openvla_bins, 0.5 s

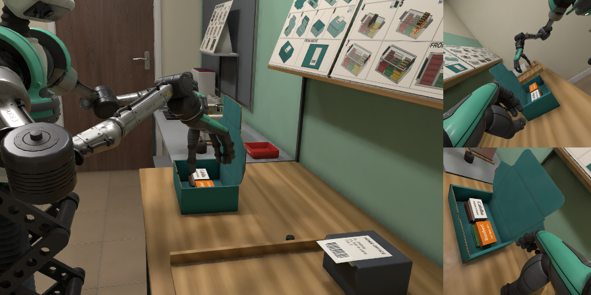R -36 38 932, 3 97 24, 66 -20 72, 84, tips 15 -2 125, 21 96 126, 4 98 125, -13 97 122, -28 94 107. L -107 -94 1354, 7 97 -23, -28 24 93, 9, tips 15 -34 124, 21 -60 125, 4 -57 125, -13 -56 122, -28 -59 109. Base. Camera 459, 3 -96 -28

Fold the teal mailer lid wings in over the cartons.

133 128 110 150 92 116 189 128 133 128 128 123 128 128 122 128 128 122 128 128 124 128 138 131 124 129 130 127 0 128 123 128 128 133 128 128 132 128 128 130 128 128 131 128 128 128 128
